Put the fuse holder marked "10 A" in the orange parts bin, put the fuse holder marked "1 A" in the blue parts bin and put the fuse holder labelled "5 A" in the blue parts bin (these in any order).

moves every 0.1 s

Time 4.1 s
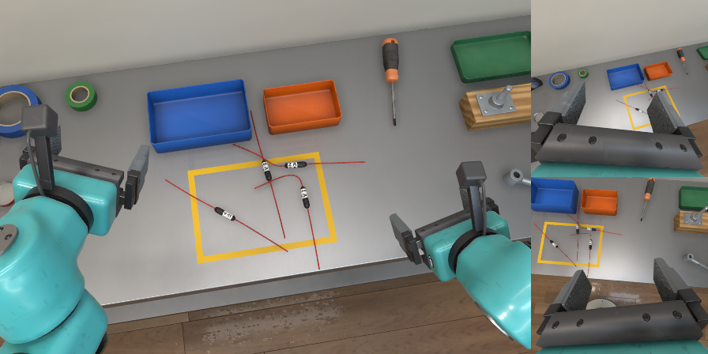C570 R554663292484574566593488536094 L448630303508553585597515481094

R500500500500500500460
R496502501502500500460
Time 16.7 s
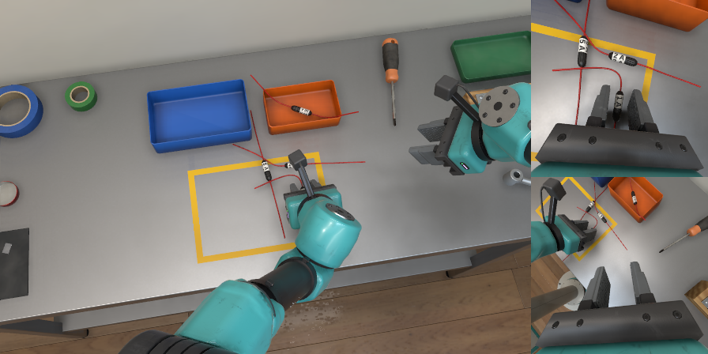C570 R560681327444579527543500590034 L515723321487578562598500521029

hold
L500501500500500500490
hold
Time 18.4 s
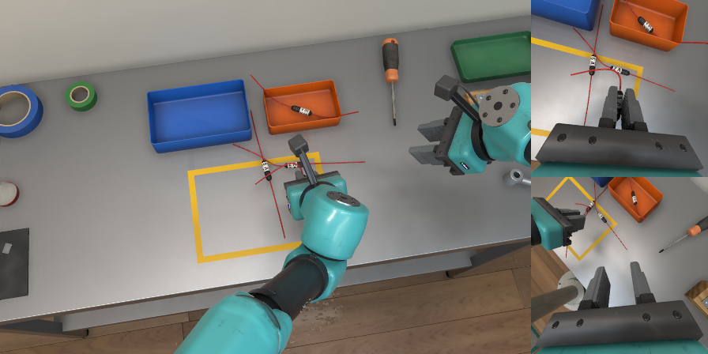C570 R560681327444579527543500590034 L515708321485577562597499524010

L482457516503487501500
L472465525503484501500
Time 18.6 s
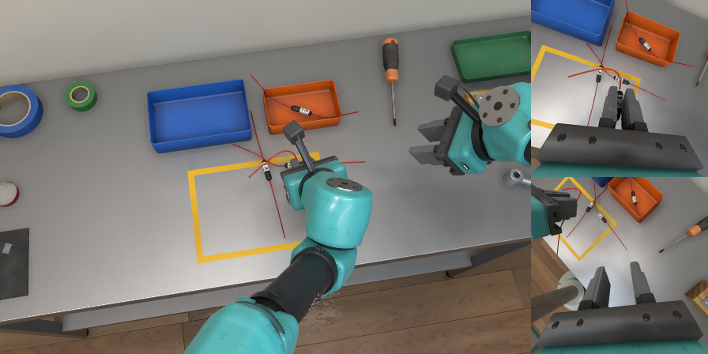C570 R560681327444579527543500590034 L511696325478575562594499534010

L466479531502484501500
L462491534501484501500
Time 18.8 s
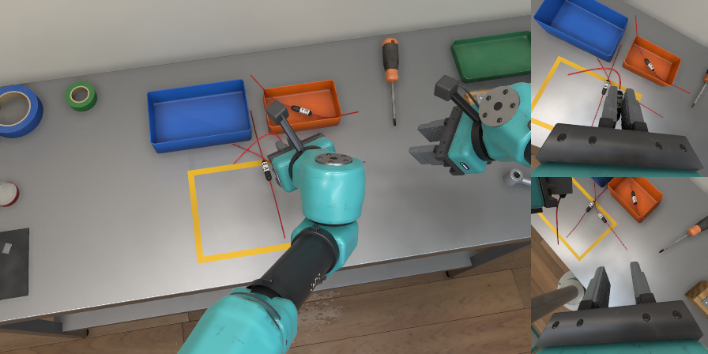C570 R560681327444579527543500590034 L505691329472574561590499543010

L459498537500484501500
L460499536500485501500
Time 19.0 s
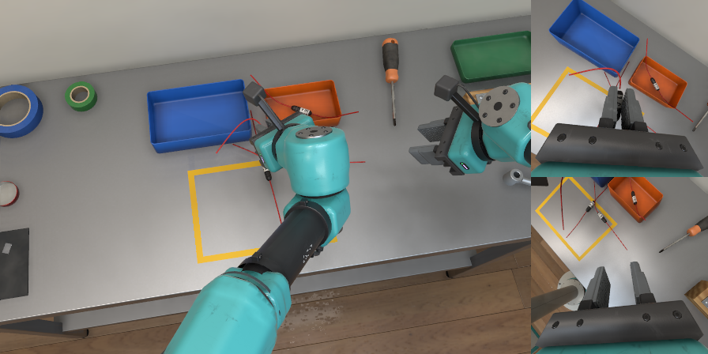C570 R560681327444579527543500590034 L495690339463574556583499556010

L459501536501485502500
L459502536502484502500
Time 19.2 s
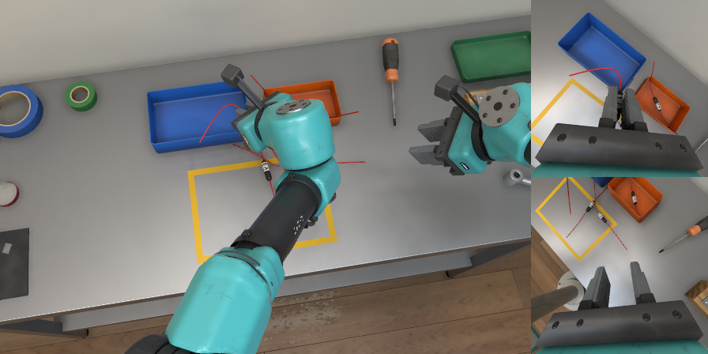C570 R560681327444579527543500590034 L488689345458574552578500562010

L462506534502485501500
L465511532502486501500
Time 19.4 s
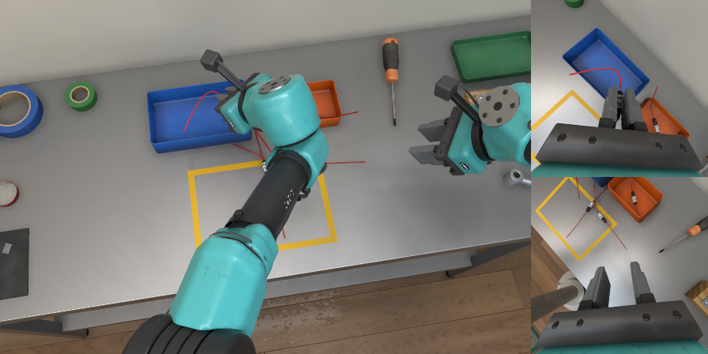C570 R560681327444579527543500590034 L477690354451573547568499573010

L472518524502487501500
L481522516501490501500
